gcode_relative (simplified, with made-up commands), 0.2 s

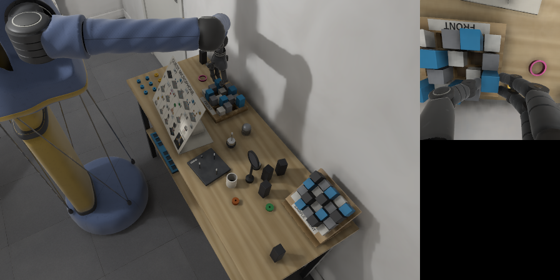R 825 -47 95, 0 1 -100, -11 99 1, 30, tips 0 -27 176, 15 26 177, -15 25 178. Base. Camera 246 -1256 1296, 24 56 -79, 92 -40 0

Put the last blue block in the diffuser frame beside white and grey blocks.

G91 G1 X0.3 Y-0.3 Z-6.4 A0.0 B0.0 C0.0 S15.4
